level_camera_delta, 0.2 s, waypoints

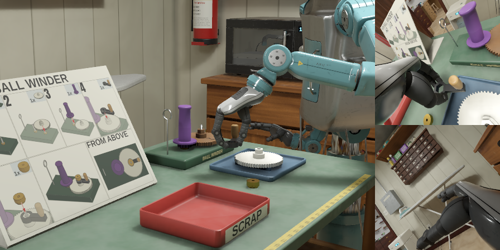R 293 525 2186, -87 -5 -50, -46 -29 84, 96, tips 15 -12 123, 21 106 124, 4 106 125. L 108 339 1317, 0 100 3, 96 -1 29, 24, tips 15 -29 124, 21 -67 125, 4 -67 125. Base. Camera 1270, 0 22 98, 100 0 0

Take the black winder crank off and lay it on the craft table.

R501500500 L485516451499498500486t503477492i499517495m501508497 B500500500
